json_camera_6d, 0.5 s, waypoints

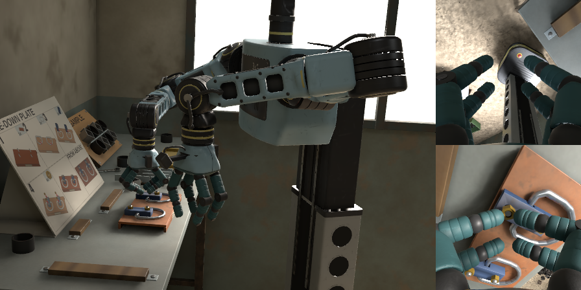R -204 137 1534, -4 97 24, 91 -6 41, 8, tips 19 -12 109, 19 13 109, -19 12 109, -19 -12 109. L -42 125 1048, -4 97 23, -70 -19 69, 33, tips 19 25 131, 19 -25 131, -19 -25 131, -19 25 131. Base. Camera 546, 4 -97 -24
{"right": {"position": [-0.204, 0.137, 1.534], "rotation": [-0.413, -0.238, 0.879, 0.910, -0.061, 0.410], "gripper": 0.008, "thumb": [0.019, -0.012, 0.109], "index": [0.019, 0.013, 0.109], "middle": [-0.019, 0.012, 0.109], "ring": [-0.019, -0.012, 0.109]}, "left": {"position": [-0.042, 0.125, 1.048], "rotation": [-0.715, 0.138, -0.685, -0.698, -0.193, 0.690], "gripper": 0.033, "thumb": [0.019, 0.025, 0.131], "index": [0.019, -0.025, 0.131], "middle": [-0.019, -0.025, 0.131], "ring": [-0.019, 0.025, 0.131]}, "base": [0.000, 0.000, 0.000]}

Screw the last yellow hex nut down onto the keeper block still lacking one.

{"right": {"position": [-0.222, 0.136, 1.536], "rotation": [0.586, -0.170, 0.792, 0.809, 0.171, -0.562], "gripper": 0.001, "thumb": [0.019, -0.008, 0.108], "index": [0.019, 0.008, 0.108], "middle": [-0.019, 0.007, 0.107], "ring": [-0.019, -0.007, 0.108]}, "left": {"position": [-0.042, 0.125, 1.048], "rotation": [-0.715, 0.138, -0.686, -0.698, -0.193, 0.690], "gripper": 0.033, "thumb": [0.019, 0.024, 0.131], "index": [0.019, -0.025, 0.131], "middle": [-0.019, -0.026, 0.131], "ring": [-0.019, 0.025, 0.131]}, "base": [0.000, 0.000, 0.000]}
